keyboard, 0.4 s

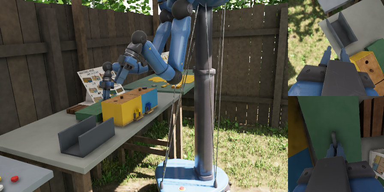R -292 414 1578, -12 97 -23, -89 0 45, 11. L -132 200 1096, -49 85 -21, -40 0 92, 32. Base. Camera 505, -1 25 97, 100 6 0

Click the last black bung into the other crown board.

R> d3 r37 w8 x11
